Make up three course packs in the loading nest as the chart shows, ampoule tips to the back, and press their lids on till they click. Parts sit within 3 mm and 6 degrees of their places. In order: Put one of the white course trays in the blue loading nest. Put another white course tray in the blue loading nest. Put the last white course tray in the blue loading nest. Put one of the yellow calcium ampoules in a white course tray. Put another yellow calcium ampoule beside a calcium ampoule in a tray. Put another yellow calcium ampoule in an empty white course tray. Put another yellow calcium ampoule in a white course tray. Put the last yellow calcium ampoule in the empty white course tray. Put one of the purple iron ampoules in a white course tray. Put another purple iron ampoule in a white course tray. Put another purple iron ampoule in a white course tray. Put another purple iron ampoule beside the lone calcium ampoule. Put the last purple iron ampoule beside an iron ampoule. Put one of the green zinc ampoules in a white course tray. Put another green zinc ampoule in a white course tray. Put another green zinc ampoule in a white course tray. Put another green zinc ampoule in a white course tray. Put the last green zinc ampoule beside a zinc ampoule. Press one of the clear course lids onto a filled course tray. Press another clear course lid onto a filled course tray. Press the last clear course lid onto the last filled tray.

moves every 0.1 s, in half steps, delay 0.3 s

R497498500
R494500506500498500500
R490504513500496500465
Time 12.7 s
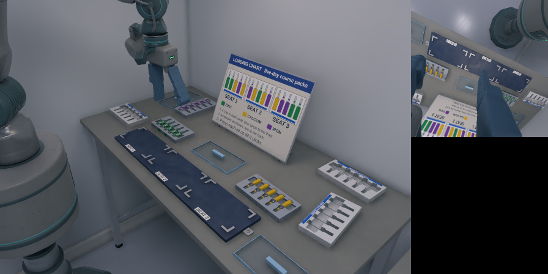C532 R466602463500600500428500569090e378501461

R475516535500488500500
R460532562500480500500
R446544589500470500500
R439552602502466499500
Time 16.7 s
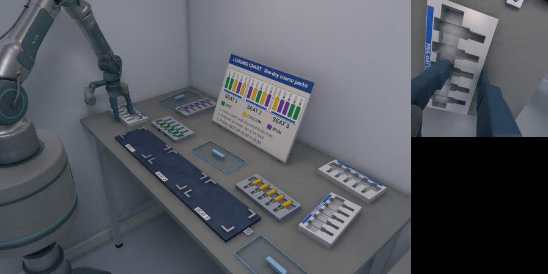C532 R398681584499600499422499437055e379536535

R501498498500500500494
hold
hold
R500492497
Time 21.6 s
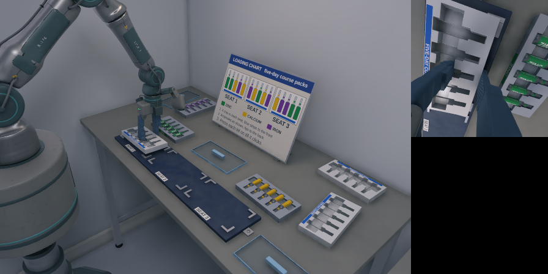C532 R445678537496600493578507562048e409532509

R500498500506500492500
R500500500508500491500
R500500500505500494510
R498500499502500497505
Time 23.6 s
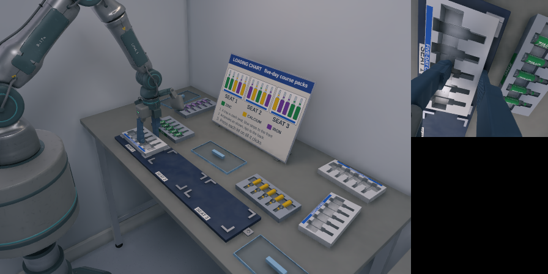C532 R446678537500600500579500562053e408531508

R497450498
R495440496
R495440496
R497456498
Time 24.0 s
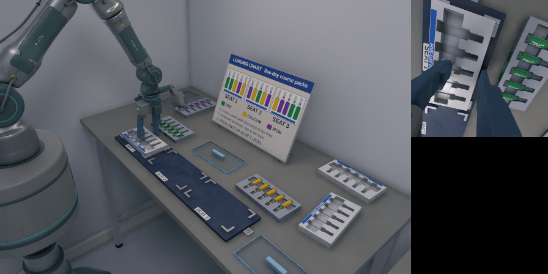C532 R446674537500600500579500562053e406528506

R498474499
hold
hold
hold
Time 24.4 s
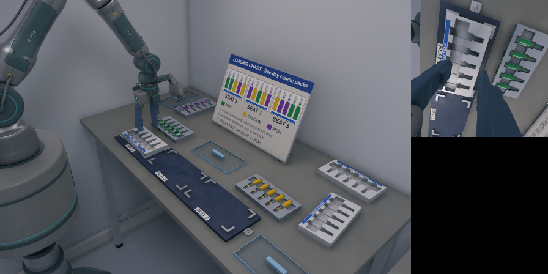C532 R446663537500600500579500562053e401521502

hold
B500498500
B501492500
B502482500
B502472500
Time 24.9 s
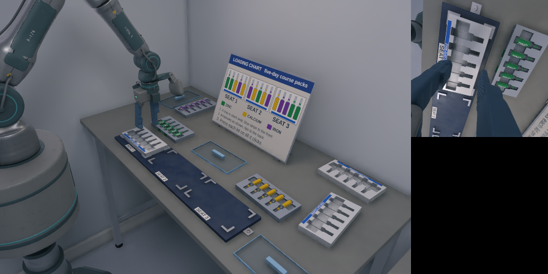C532 R446662537500600500579500562053e401521501

B503462500
B504454499
B504446499
B504440500
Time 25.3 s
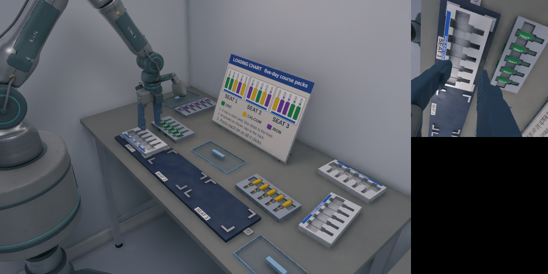C532 R450662533500600500579500562053e405521497

B505435500
B506431499
B506427499
B506426500
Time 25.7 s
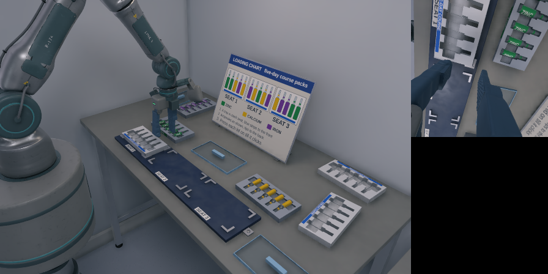C532 R469662517500600500579500562053e427521480

B506426500
B506428499
B505431499
B505435499
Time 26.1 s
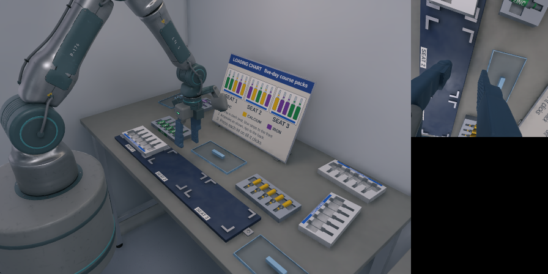C532 R490662501500600500579500562053e444521465

B505440500
B505447500
B504455500
B503464499
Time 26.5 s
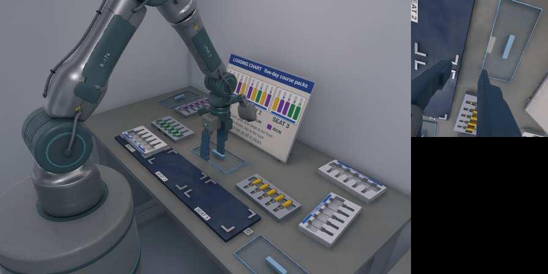C532 R512662482500600500579500561053e466521447

B502473499
B501483500
hold
hold
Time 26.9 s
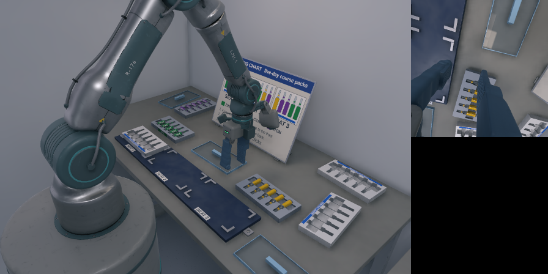C532 R528662469500600500579500561053e483521433

hold
R504498498500494500500 B500500500
R514500498500484500500
R531502499500464500500
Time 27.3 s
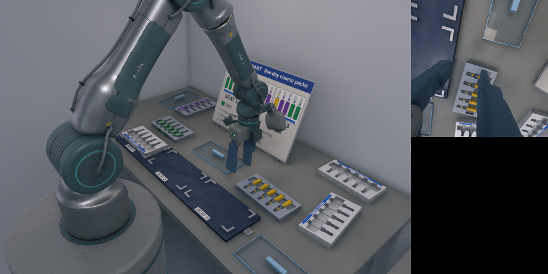C532 R529662467500600500579500561053e484521432

R548504499500442500500
R564504498500426500500
R573506498500416500500
R575506498500414500500
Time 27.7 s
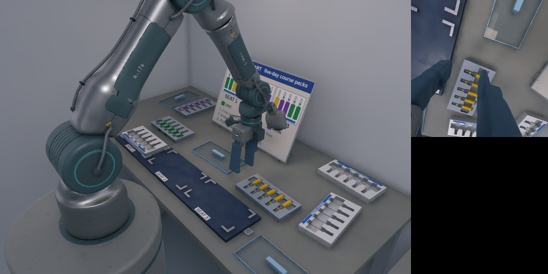C532 R534663467500600500567500574053e488523432

R574506497502412499500
R573506496502412498500
R572506495500412498500
R573506495500414498500
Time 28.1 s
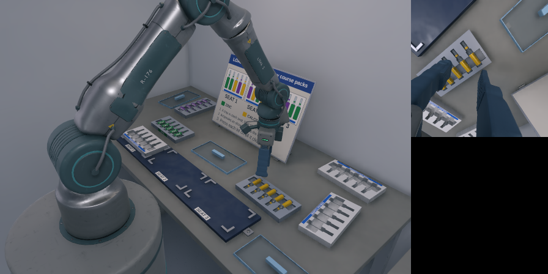C532 R549665467499600500514500599053e496530432

R574506494500414498500
R575506493501412498500
R575504492500412500500
R575504493498412499500
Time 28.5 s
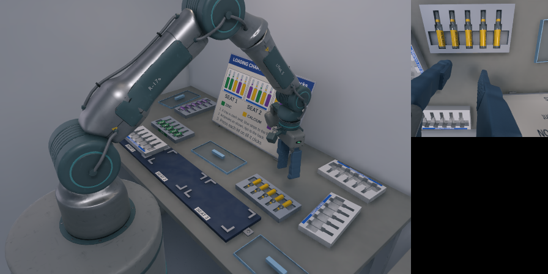C532 R562666467500600500461500592053e502536432

R576506493499412498500
R576506494501412497500
R576506490501414497500
R576506490500414498500
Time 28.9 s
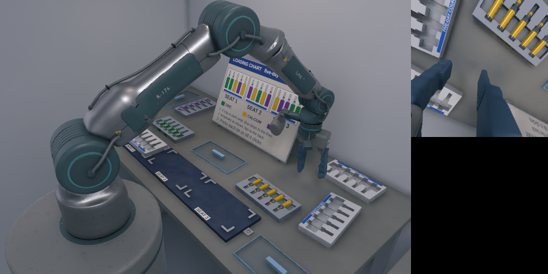C532 R578668465499600500415499552053e510545431

R578506492500414498500
R573506493500420498500
R563504494500430498500
R543502495499450497500
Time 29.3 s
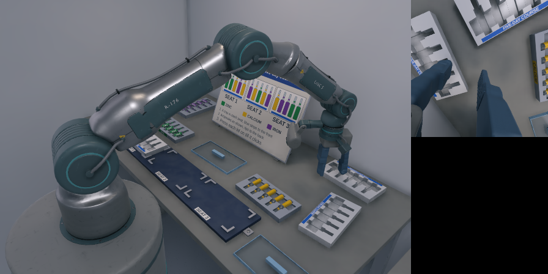C532 R596670463499600500401499485053e520562429

R522498496499472497500
R506496499
hold
R496498499500500500500
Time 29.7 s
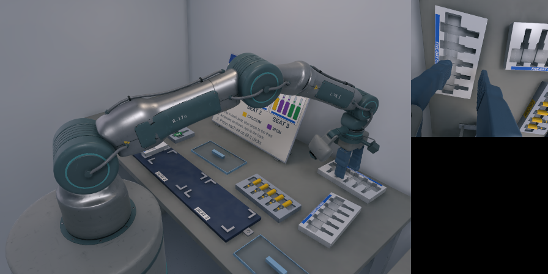C532 R608672462499600500416499446053e525574429

hold
R497498500
hold
hold
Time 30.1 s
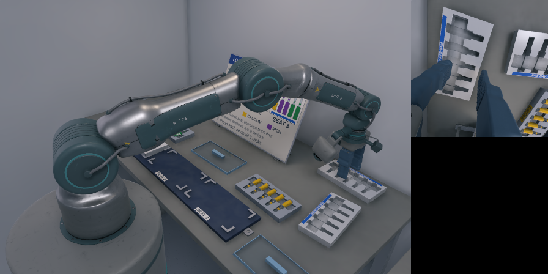C532 R609671462500600500418500442053e525575429

hold
hold
R496496499
hold
R494496501
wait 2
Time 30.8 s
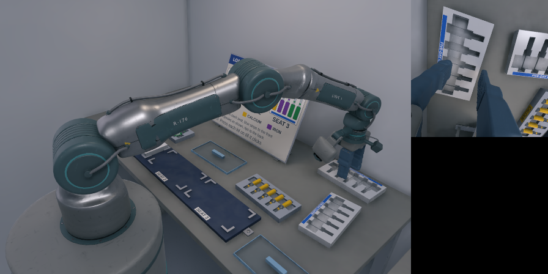C532 R609671462500600500418500442053e525576429

hold
R497508493
R497522490
R499534492
R498536496
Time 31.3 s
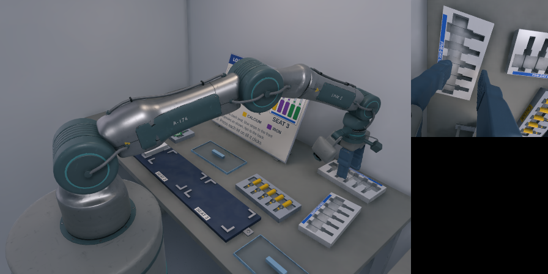C532 R609672462500600500418500442053e525576429

R498532499
R496524499
R499514502
R499508502498500499491
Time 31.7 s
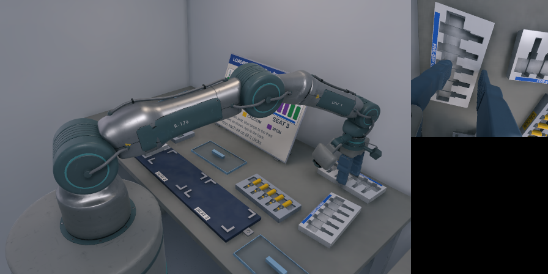C532 R609678461499600500418500442053e526579428

hold
R497498500
hold
hold
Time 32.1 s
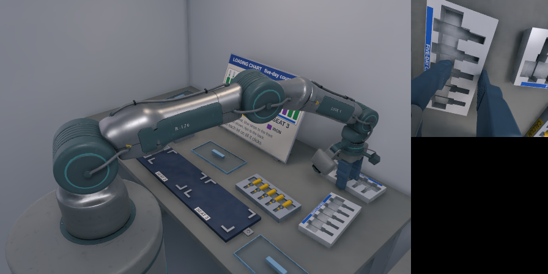C532 R610682461500600500418499442051e527583429

R496490499501500498494
R493478500501502498500
R484452498500508500500
R470430498500516500500
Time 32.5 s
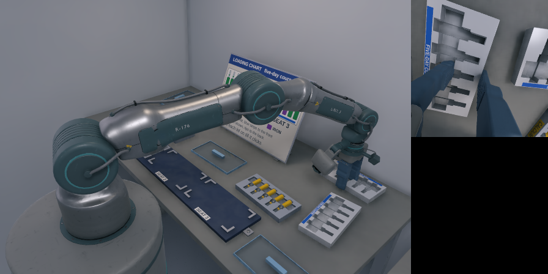C532 R610682461500600499418499442048e527583429

R436420498500536500500
R400428498500556500500
R374452503499572502500
R363476509501578503500
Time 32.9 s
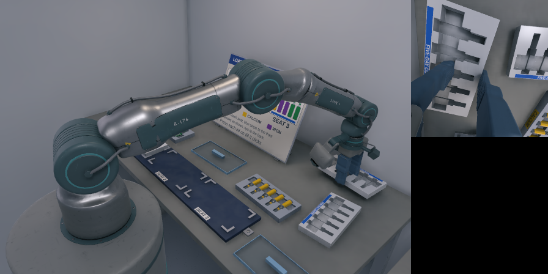C532 R606673461501600500414500449048e522566428

R360494515501582504500
R361498521502584502500
R361498525500584502500
R363498528500582502500
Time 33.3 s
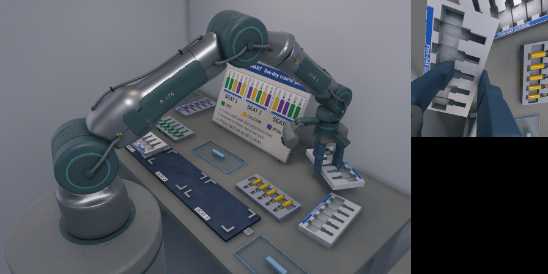C532 R585665462501600500400501491048e512546429

R365498533501582502500
R366500534501582502500
R368498537501582502500
R369498536503582503500
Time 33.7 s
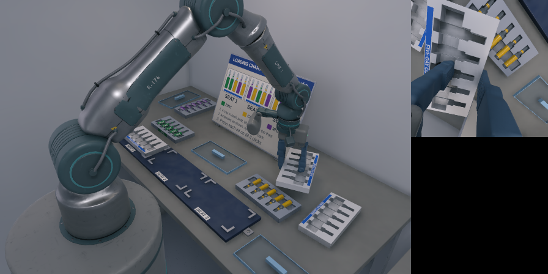C532 R557664467501600500412501548048e498532431

R370498539502584501500
R371500538502584501500
R372498540501582503500
R372498542502582502500
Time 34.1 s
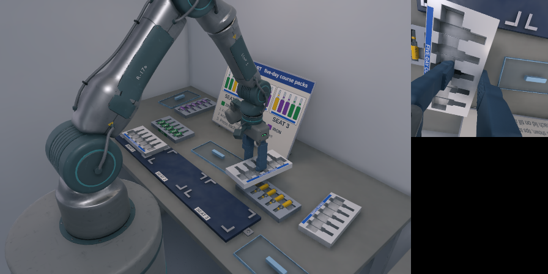C532 R527664475501600500460500592048e482522437

R374498543502582502500
R374500542500582502500
R374502541501582502500
R380508540501578502500
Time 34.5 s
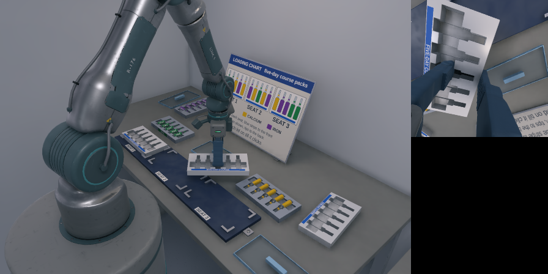C532 R505664482501600500511500599048e472519441

R403522534501564502500
R431534523501546502500
R463532512501526501500
R485520505
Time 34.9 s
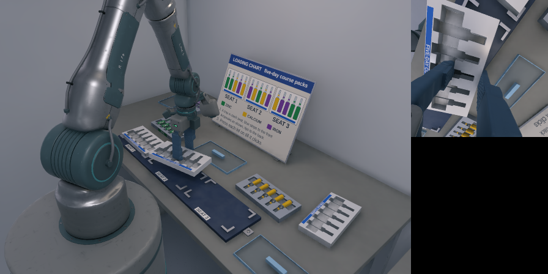C532 R480665491501600500563499578048e459518447

R497508500
hold
R500498497
hold
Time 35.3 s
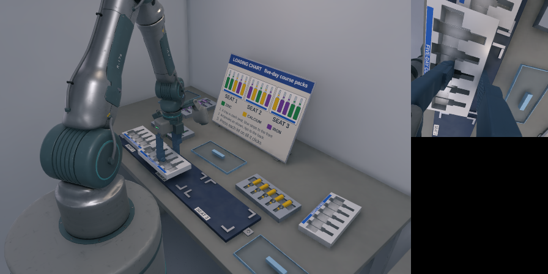C532 R470672494501600500579499562048e455522454

hold
hold
R502498497
R505498496
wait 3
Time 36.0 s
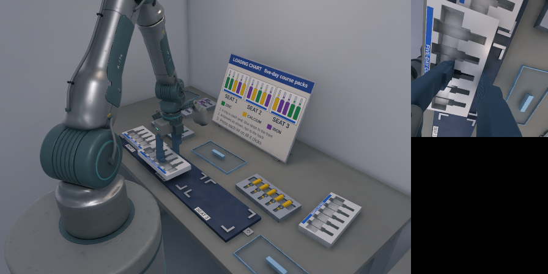C532 R470672494501600500579499562048e455522454

R512498491498500503500
R523498487496500505500
R532504485493500505500
R535510485495500503500
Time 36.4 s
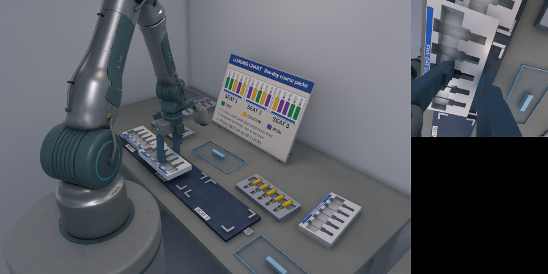C532 R471672494500600499579500562048e456522454

R537514489493500502500
R535512495493500502500
R523512498
R508512499
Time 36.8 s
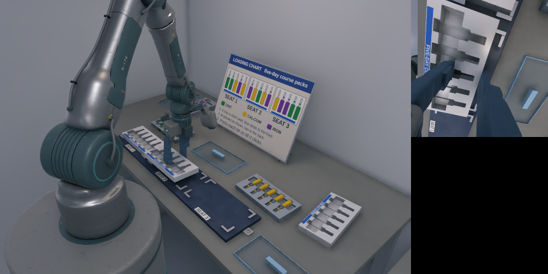C532 R477674491497600496578505562048e460524454

R498510499
R497504500502500501500
R497502500505500504500
R501502498506500505500
